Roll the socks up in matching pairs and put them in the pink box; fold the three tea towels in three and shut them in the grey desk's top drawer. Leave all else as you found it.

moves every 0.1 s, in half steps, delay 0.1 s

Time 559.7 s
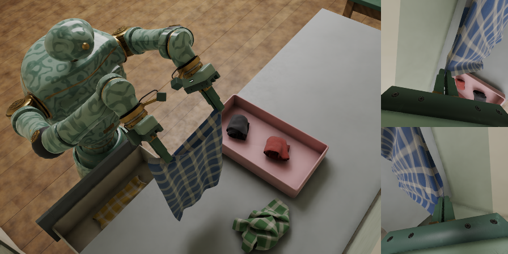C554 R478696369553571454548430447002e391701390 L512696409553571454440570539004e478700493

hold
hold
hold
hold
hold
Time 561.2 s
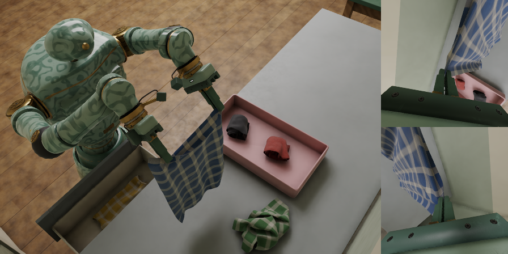C554 R478696369553571454548430447002e391701390 L512696409553571454440570539004e478700493

hold
hold
hold
R502514494500500500500 L502514494502500501500
R505530487501498503500 L504530489
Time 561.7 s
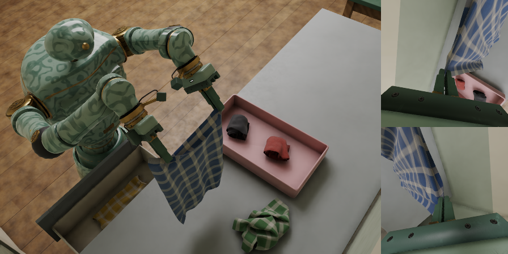C554 R478696369553571454548430447002e391701390 L512696409553571454440570539004e478700493

R506540483503498503500 L506540483503500503500
R506538483503500503500 L506538483
R506538485503500503500 L504538484503500503500
R502538488503500503500 L500538487503500503500
R492540499503500503500 L492538499503500503500
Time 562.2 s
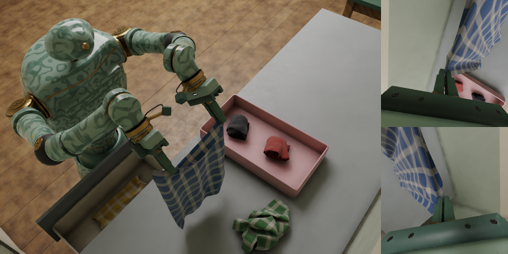C554 R480706365551574456550433446002e392707387 L513706405551574456439567541004e479704490

R479538511503500503500 L479538511503500503500
R472538519504500506500 L473538520504500506500
R471538521504500506500 L472536519504500506500
R472540519504500506500 L472538519504500506500
R472538517504500506500 L472538519504500506500
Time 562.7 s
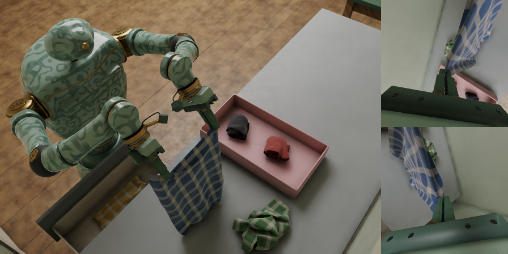C554 R474718368549577459553436444002e386714380 L508718408548577459436563543004e485710494

R468530522506500507500 L468528524505500504500
R466520528 L466520528505500504500
R464514529505500504500 L466514530505500504500
R465514532504500506500 L466514530504500506500
R466514530 L466514530
